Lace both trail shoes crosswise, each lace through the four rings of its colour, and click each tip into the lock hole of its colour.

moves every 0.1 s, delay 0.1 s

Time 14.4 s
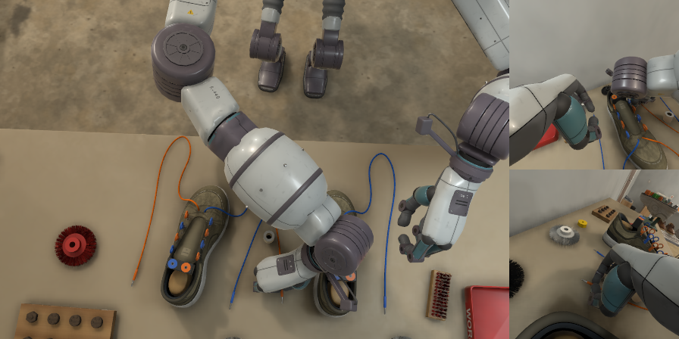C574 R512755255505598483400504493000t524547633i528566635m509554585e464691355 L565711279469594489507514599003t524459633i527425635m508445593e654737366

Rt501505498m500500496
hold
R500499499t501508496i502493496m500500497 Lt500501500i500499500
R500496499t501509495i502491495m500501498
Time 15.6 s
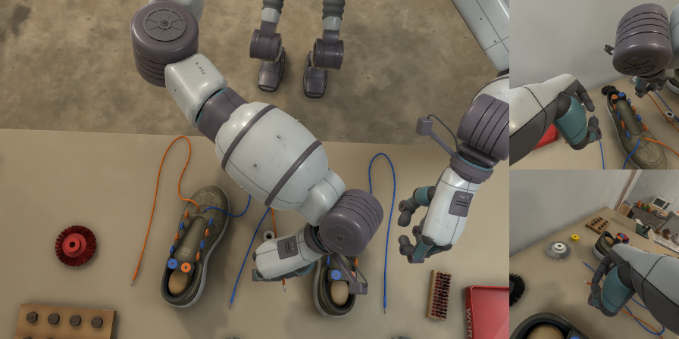C574 R511731262504598482401503490000t525547633i528566635m509555579e459678357 L565711279468594489507514599005t524460633i527424635m508445593e655737366

R495456537498493501500e471453520 L499499500500499500500
R491460538498490501500e465462522 L498498499500498500500
R484470539497485501500 L495497498501495499500
R474478540495479500500 L492492495501492498500
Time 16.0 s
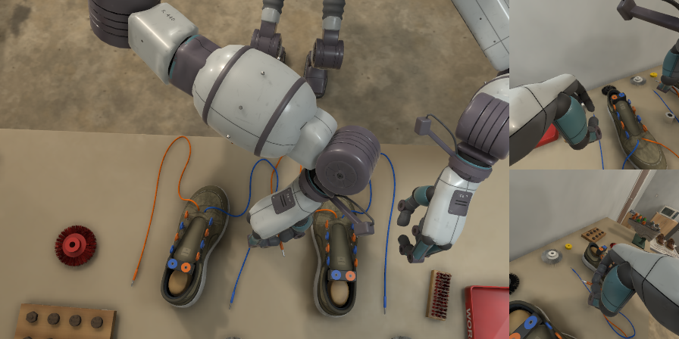C574 R509713278505597478403500477000t525547633i528566635m509555579e445659366 L565710278469594489504513599005t524460633i527424635m508445593e654737366

R467486543494475500500e424500539 L489492495502489498500
R464489543493474499500e421510545 L487491495502488498500
R463495539493474499500e424513551 L484492494502488498500
R462504533493475498500e427520556 L478494491502486498500
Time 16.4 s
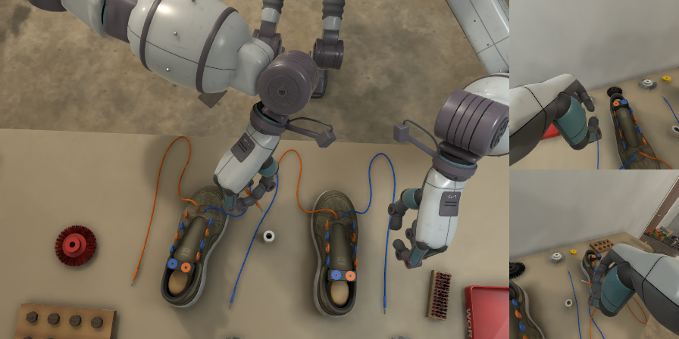C574 R495707296514595471417495444000t525547633i528566635m509555579e415657382 L560707276473595487489511599005t524460633i527424635m508445593e647733360

R460512528494477496500e431528560 L472495490502485498500
R457519524494478495500 L466497489503484499500
R455522520494479494500 L462497488503483499500
R455525519494479494500 L460497488503483498500e459474478
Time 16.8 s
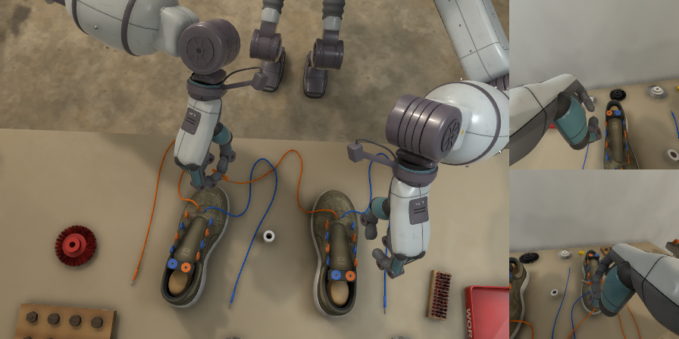C574 R479712308528591469441491420000t525547633i528566635m509555579e386668407 L548705272477596485466507594005t524460633i527424635m508445593e633728350

R454525520494478494500 L460497487503483498500e466459480
R458522519494480495500 L459497486503481499500e465453482
R464519515495484495500 L454500485503480500500e455454483
R476514509497489496500 L449504483503478500500e449450486
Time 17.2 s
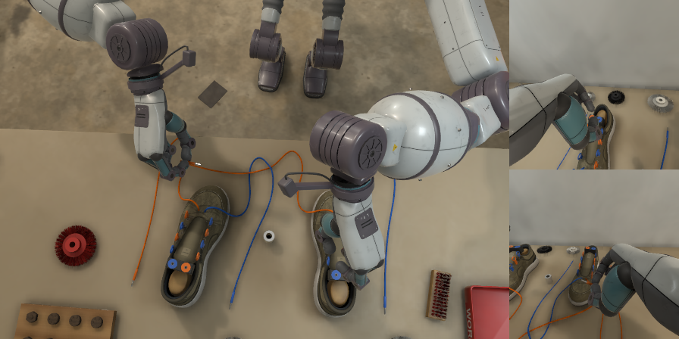C574 R461722316543586472466487407000t524547633i528566635m509555579e368684437 L529704266483597484442503581005t524460633i527424635m508445593e615713341

R488507503 L446509481503477500500e443446490
R496503501500498499500 L447510481503476501500e435449495
L447510481503476501500e425460502
L449513483502479501500e421470506
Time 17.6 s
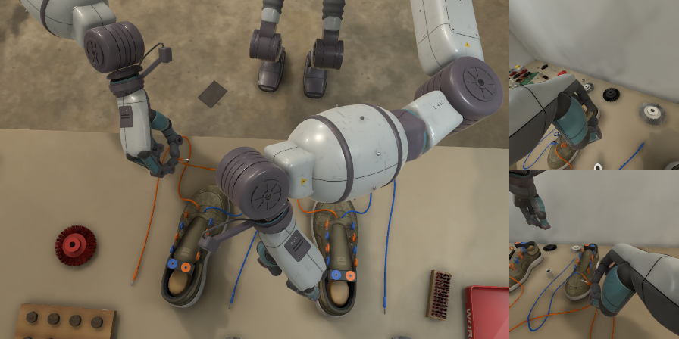C574 R457724318547584474473486405000t524547633i528566635m509555579e365688447 L507708258488598485417499556005t524460633i527424635m508445593e590691337

L453520486502482501500e424476511
L463530488501487501500e440491512
L475538491500494501500e464504508
L485541495e484510503
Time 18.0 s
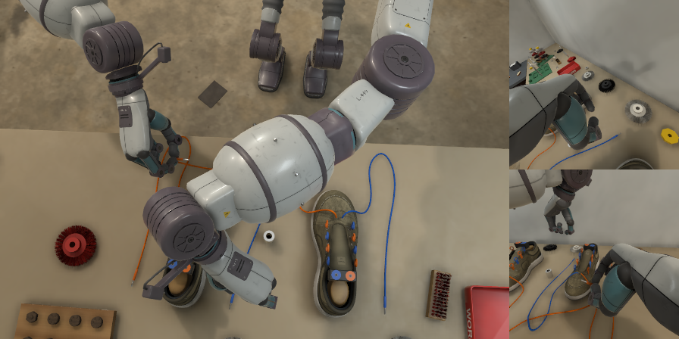C574 R457724318548584474473486405000t524547633i528566635m509555579e365688447 L489717252491599485406497534005t524460633i527424635m508445593e558681341

L492533497
L495520499
R500500500 L497509500
L499502500
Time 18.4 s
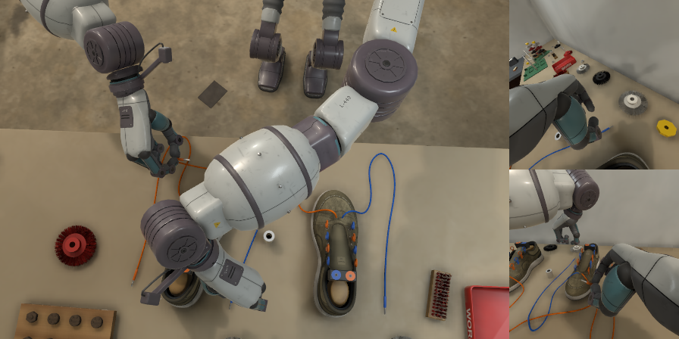C574 R457724318548584474473486405000t524547633i528566635m509555579e365688447 L486729251491598485406497534005t524460633i527424635m508445593e552685342

hold
hold
L500508501500499500500
L499518502500498500500
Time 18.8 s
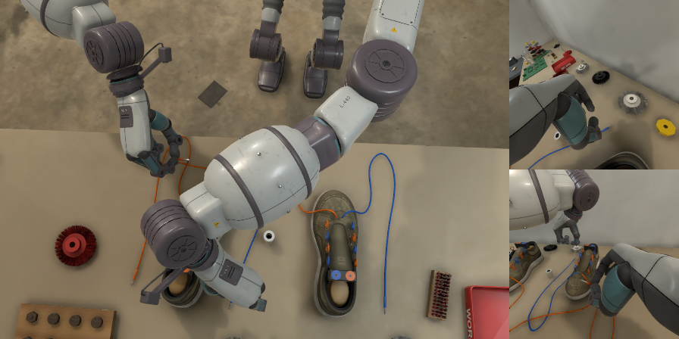C574 R457724318548584474473486405000t524547633i528566635m509555579e365688447 L485730251491598485406496534005t524460633i527424635m508445593e553686342

L498530502500498500500
L498536502500498500500
L499535502501498500500e499517500
L500528501e499512500
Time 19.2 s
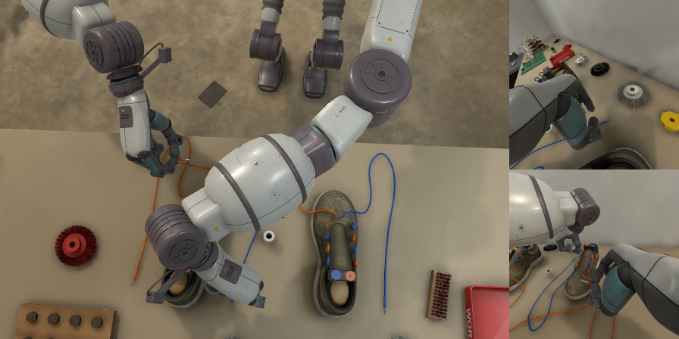C574 R457724318548584474473486405000t524547633i528566635m509555579e365688447 L485743252491598485405496531005t524460633i527424635m508445593e552693342

L500519501500499500500
L500512500
L500505500
L500502500
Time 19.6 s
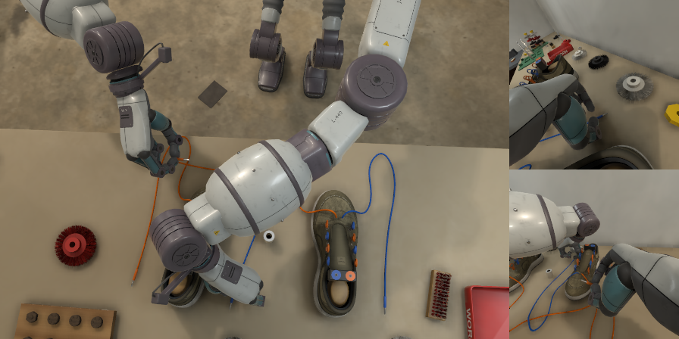C574 R457724318548584474473486405000t524547633i528566635m509555579e365688447 L485750252491598485405496530005t524460633i527424635m508445593e552697342

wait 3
L500501500
L500502500
L500504501500501500500
L500505501
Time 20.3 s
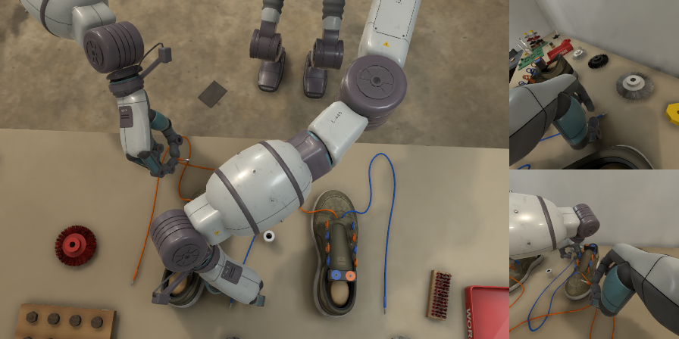C574 R457724318548584474473486405000t524547633i528566635m509555579e365688447 L485751252491598485405496530005t524460633i527424635m508445593e552697342

L500505500
L499505500
L499505500
L500505500
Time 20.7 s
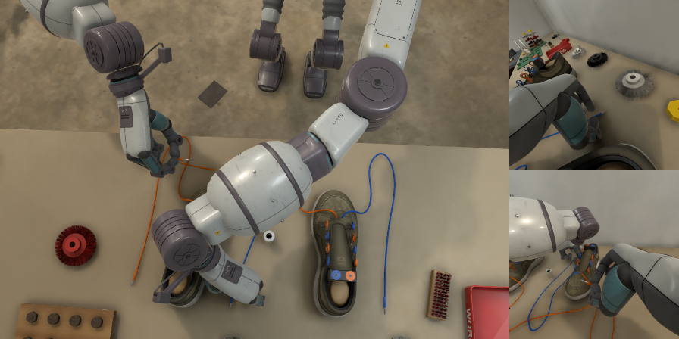C574 R457724318548584474473486405000t524547633i528566635m509555579e365688447 L484753252491598485405496531005t524460633i527424635m508445593e552699342

L500505500
L500505500
L500500500
hold
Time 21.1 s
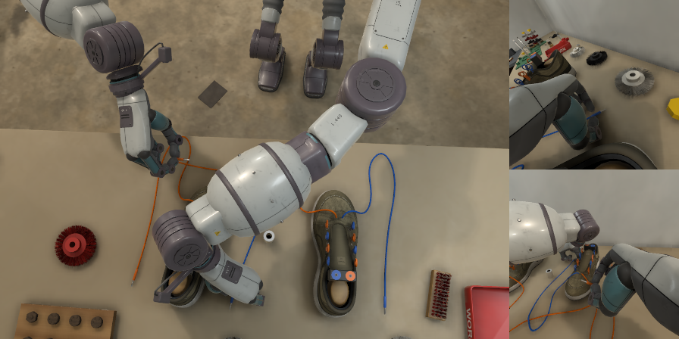C574 R457724318548584474473486405000t524547633i528566635m509555579e365688447 L484755253491598485405496531005t524460633i527424635m508445593e552700342

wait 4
Lt500498500i500501501
Lt500495500i500504501
hold
Lt500496500i501505500
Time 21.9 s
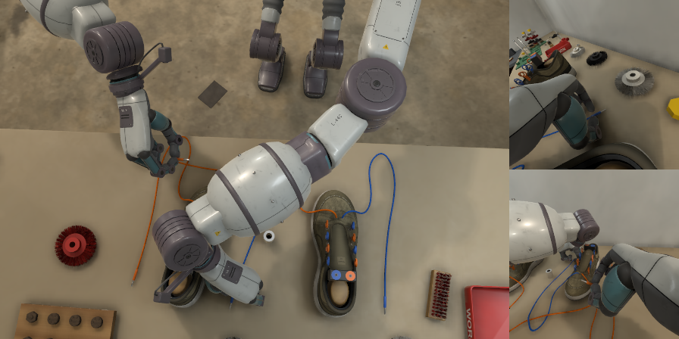C574 R457724318548584474473486405000t524547633i528566635m509555579e365688447 L484755252491598485405496531004t524459633i527424635m508445593e552700342

Lt500497500i501505500
Lt500497500i501505500
Lt499497500i500505500
Rt502509496 Lt500496500i500504500
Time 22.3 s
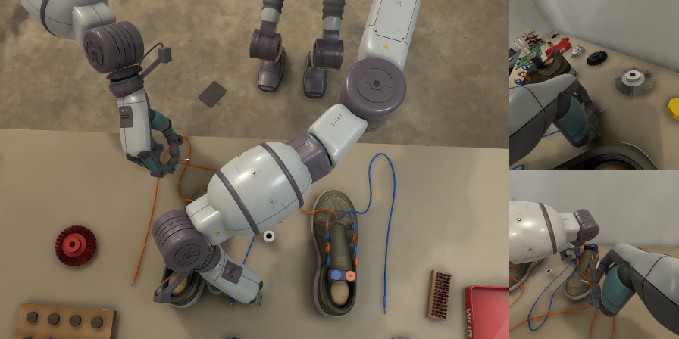C574 R457724318548584474473486405000t524547633i528566635m509555579e365688447 L484755252491598485405496531000t524454633i528430636m508445593e552700342

L500501500t500496500
Lt500499499i500502499m500500499
Lt501498497i501504497m500500497
Lt501496497i501506496m500501496
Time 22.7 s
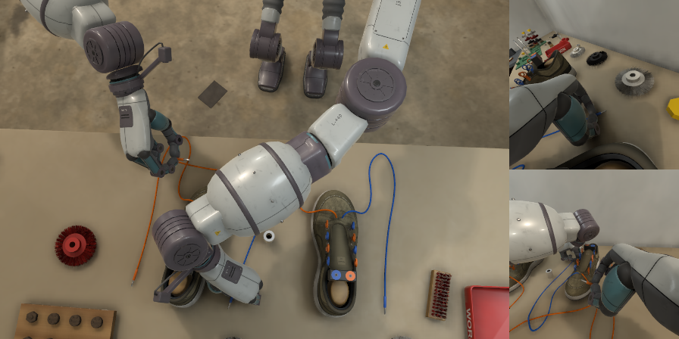C574 R457724318548584474473486405000t525547633i528566636m509555579e365688447 L484754253491598485405496531000t524452634i527433636m508445593e552700342

Lt501495497m500500496
Lm500500496
L500501499m500500496
Lm500500496
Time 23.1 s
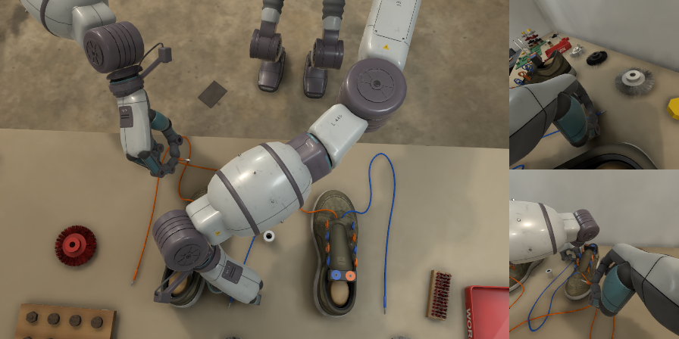C574 R457724318548584474473486405000t525547633i528566636m509555579e365688447 L485755253491598485405496531000t524452633i528434635m508446589e552700342

hold
L500501500m500500496
hold
Lm500500496
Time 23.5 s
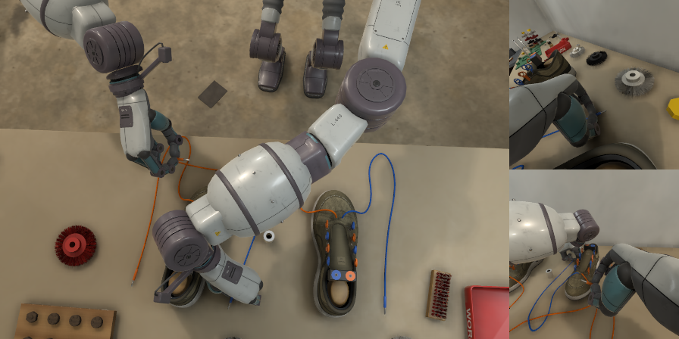C574 R457724318548584474473486405000t525547633i528566636m509555579e365688447 L485755252491598485405496531000t524452633i528434635m508445584e552700342

hold
Lm500499497
L500499500t501491496i502508495
L500495500i502509495
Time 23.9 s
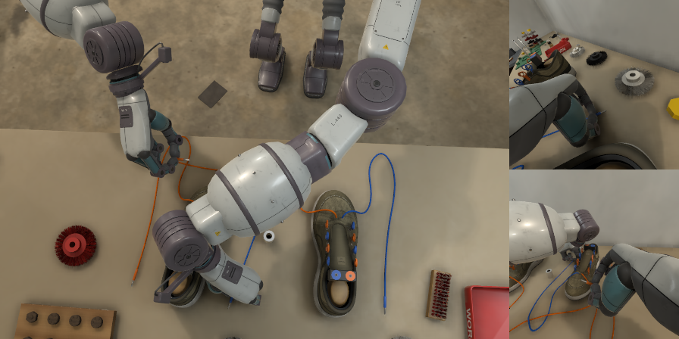C574 R457724318548584474473486405000t525547633i528566636m509555579e365688447 L485755252491598485405496531000t524452633i528434635m508445580e552700342

L500486501
L501478502t501493497i501507496
L503469505t500496498i500505497
L504462508500501500500i500504498
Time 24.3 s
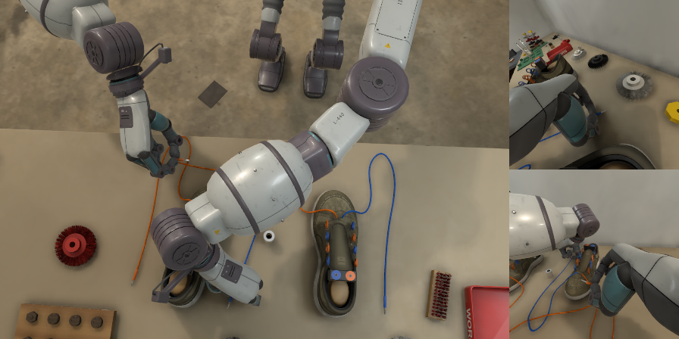C574 R457724318548584474473486405000t525547633i528566636m509555579e365688447 L485749253491598485405496531000t524452633i528434635m508444579e553697341

L506457514499504499500e523475496
L507454521498509499500t501495498i501505497e535465495
L509452527498512499500t501494497i501506496e543449499
L511451532498515499500t501493497i501507496e544439503
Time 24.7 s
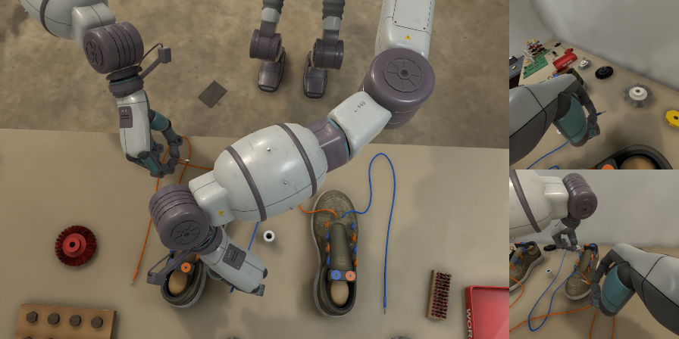C574 R457724318548584474473486405000t525547633i528566636m509555579e365688447 L487734257491598484406498535000t524452633i528434636m508444579e563686339

L513455537498518499500t501492496i502508495e550448506
L516461540498520500500t501491496i502509495e557466506
L520469542497523500500e562477507
L525476546496526500500e570484510
